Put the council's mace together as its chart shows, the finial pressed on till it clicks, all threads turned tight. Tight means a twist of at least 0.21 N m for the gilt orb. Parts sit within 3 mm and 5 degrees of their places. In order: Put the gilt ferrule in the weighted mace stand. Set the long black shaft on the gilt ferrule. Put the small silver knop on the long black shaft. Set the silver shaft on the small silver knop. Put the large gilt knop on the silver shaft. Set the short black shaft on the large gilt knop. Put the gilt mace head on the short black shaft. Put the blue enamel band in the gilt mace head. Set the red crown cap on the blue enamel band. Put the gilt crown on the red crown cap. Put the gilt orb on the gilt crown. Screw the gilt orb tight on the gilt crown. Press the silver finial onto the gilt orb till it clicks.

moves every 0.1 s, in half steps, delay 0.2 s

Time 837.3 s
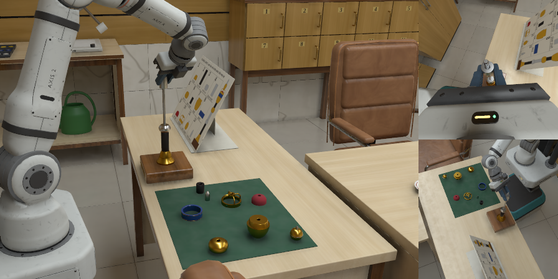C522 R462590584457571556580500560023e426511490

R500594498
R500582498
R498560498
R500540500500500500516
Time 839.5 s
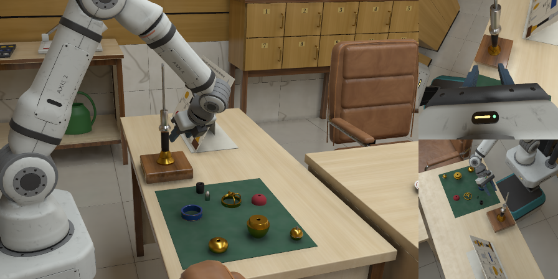C522 R478621551457570557580500560045e442516487

R534536401498500500503
R534536403
R534538403
R534538403
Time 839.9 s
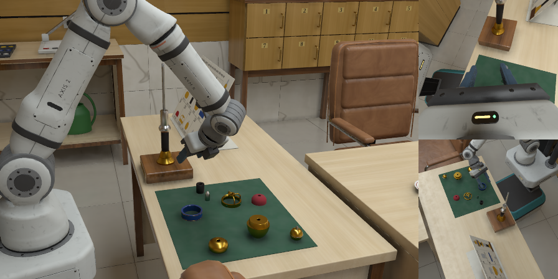C522 R485629530457570557580500560053e449518480

R534538403500498500505
R534538403
R534538401498500500503
R534538401
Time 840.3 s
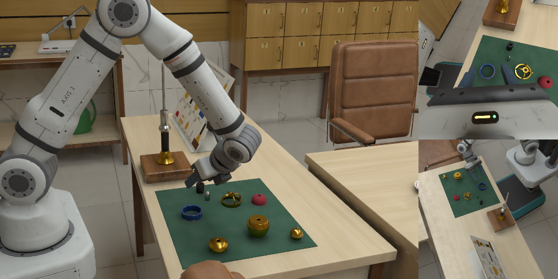C522 R492636510457570557580500560058e457522472

R534538403
R533536409
R531532417500500500503
R522524437
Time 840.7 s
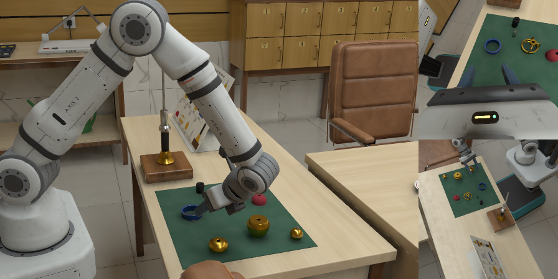C522 R500644490457570557580500560061e466529462

R515516460
R506508483
hold
R500500500
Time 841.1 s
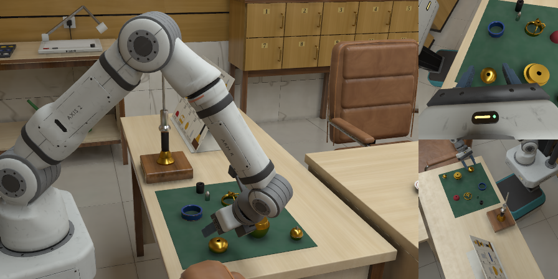C522 R504649478457570557580500560064e471534454

hold
R500500500
R498508500
R498518500
R498534500
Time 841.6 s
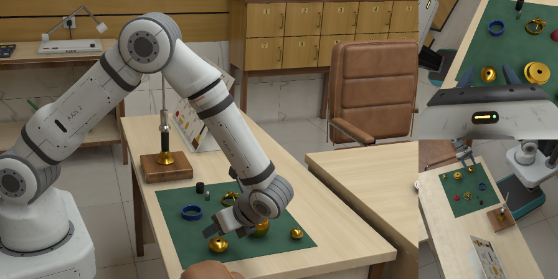C522 R504649478457570557580500560064e472535453

R500546500
R500544500
R500532500500500500474
R500518500
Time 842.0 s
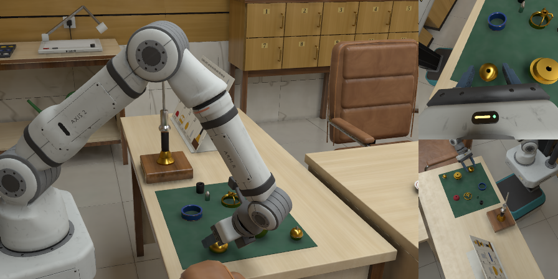C522 R504657478457570557580500560064e475538453

hold
hold
hold
hold
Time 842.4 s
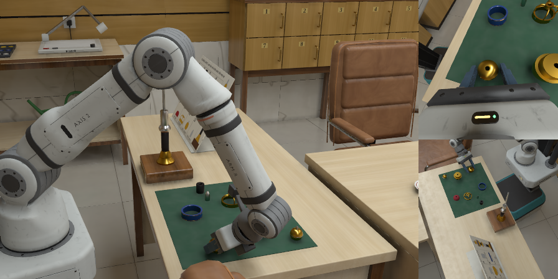C522 R504660478457570557580500560049e478541452

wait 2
R498486502
R496468507
R491442523
R485420542
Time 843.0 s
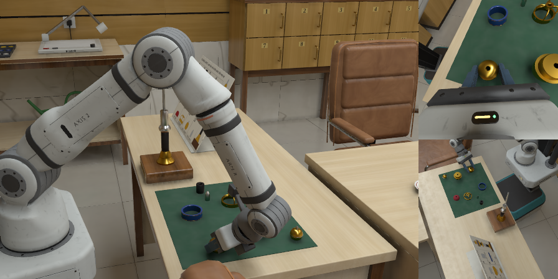C522 R504660478457570557580500560046e477541453

R476406560
R471400575
R467404583500500500500
R466406589
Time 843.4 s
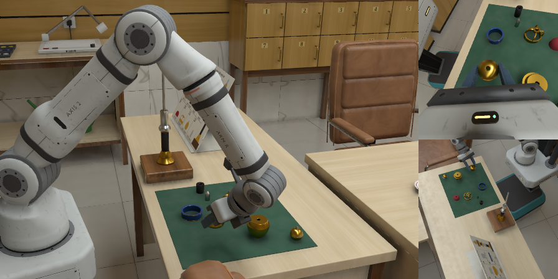C522 R501644486458571557580500560046e467530458

R466410591
R465412593
R465412593
R465414595
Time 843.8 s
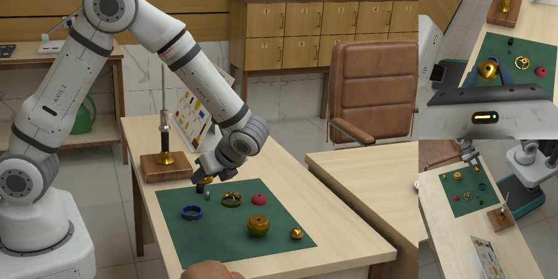C522 R494625504458571556580500560046e451518468

R465414595
R465414595
R465414595
R467416595
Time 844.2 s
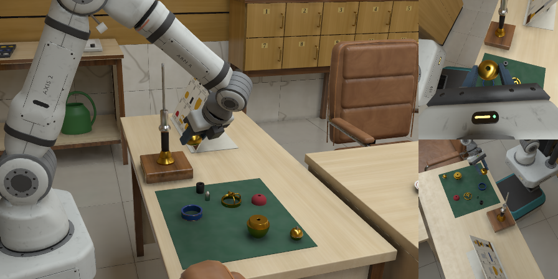C522 R486607524458571556580500560046e437512473

R466416597
R466418597
R464418598
R463420600
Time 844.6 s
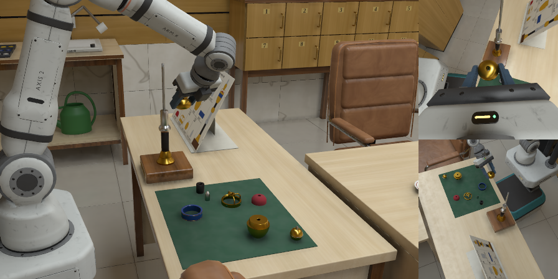C522 R478589544457571556580500560046e426508476

R463424602
R465432603
R464450598
R466470591
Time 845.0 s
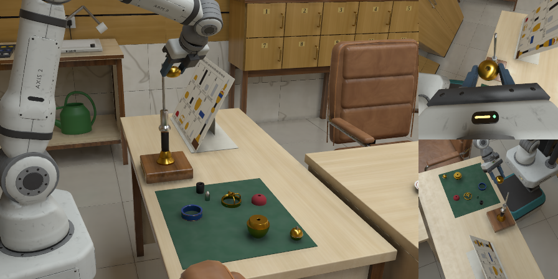C522 R470573564457571556580500560046e421508479

R475496564
R485514538
R495514513
R499506504
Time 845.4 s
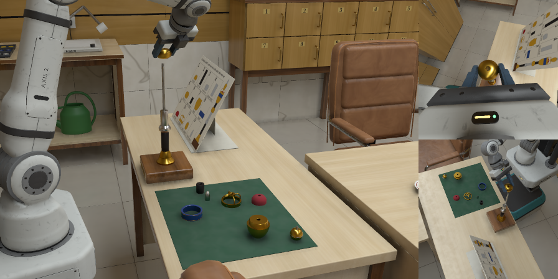C522 R463566582457571556580500560046e422509485

hold
hold
R502506500
R502514498
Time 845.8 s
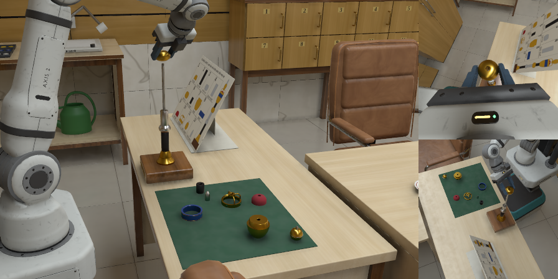C522 R462568584457571557580500560046e422509486

R500520498
R500522500
R500528500
R500536500
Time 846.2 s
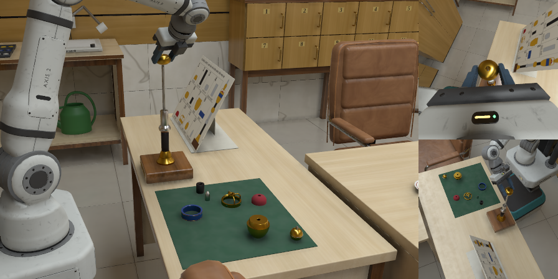C522 R462571584457570557580500560046e423509486

R500554500
R500574500
R500590500
R500594498
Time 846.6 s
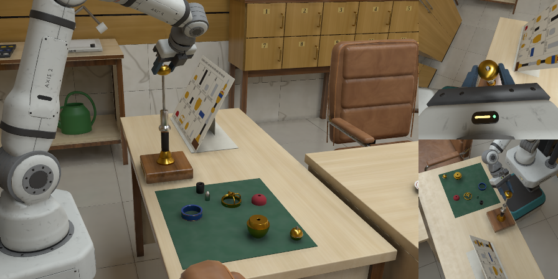C522 R462581584457571557580500560046e424510488

R500590500
R500580500
R498558500
R498538498500500500516
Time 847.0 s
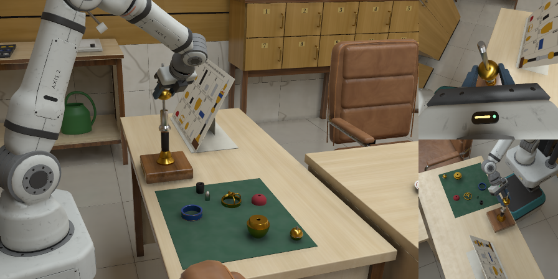C522 R462600584457571557580500560046e429513493

R500520498
hold
R500502500
hold
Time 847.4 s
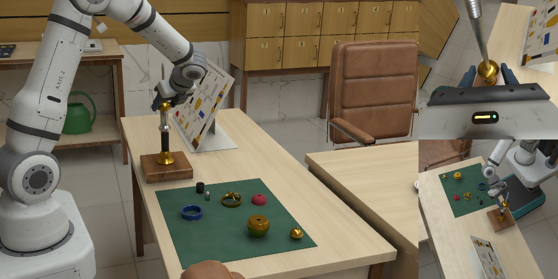C522 R462608584457570557580500560062e432515496

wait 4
R508496490
R520496476
R537508453500504500500
R551528438500508500493
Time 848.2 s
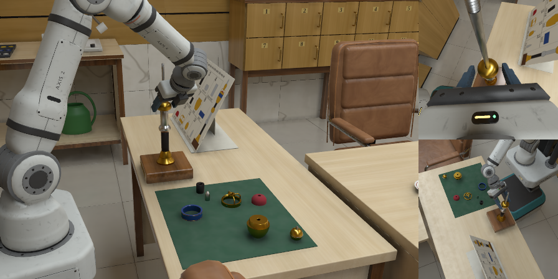C522 R463607583457571557580500560062e432515495

R556550431500512500500
R556568434500512500488
R552580440500514500500
R551584444500514500496
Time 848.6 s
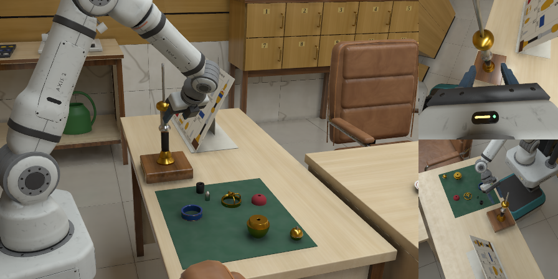C522 R474615570461570559584500555053e436515492

R547588447498514500500
R544590450498514500496
R541588454500516500500
R538580457500514498500
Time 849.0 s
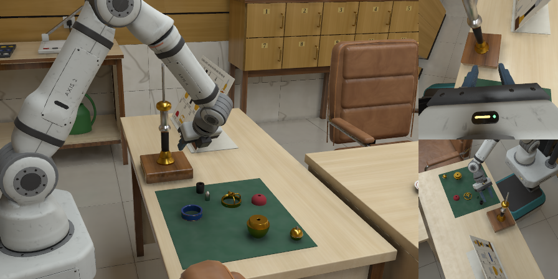C522 R484633558467570563589500546043e448520492

R527560469498510498500
R518538482498506500500
R508518492
R503506497500502500500
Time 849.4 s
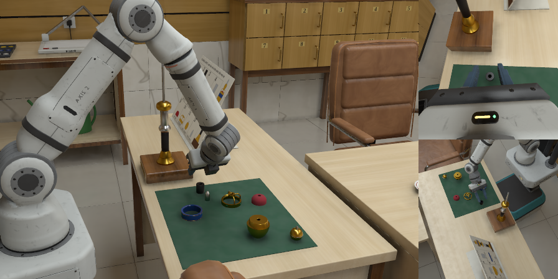C522 R491648551473571565592500539042e459528491

hold
hold
R500508500
R498518500
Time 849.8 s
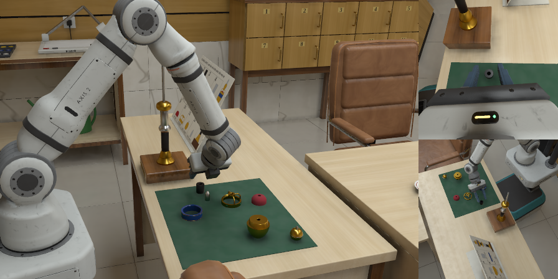C522 R492649550473571566593500537042e461529491

R498534500
R498544500
R500542500
R500530500500500500473
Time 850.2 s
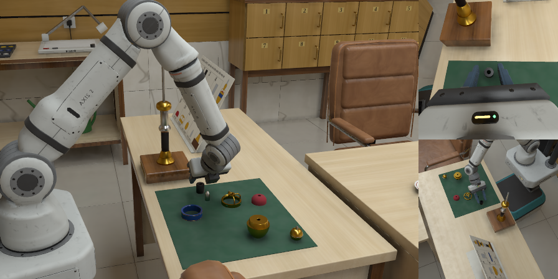C522 R491654550473571566593500538042e463531492

R500518500
hold
R500502500
hold
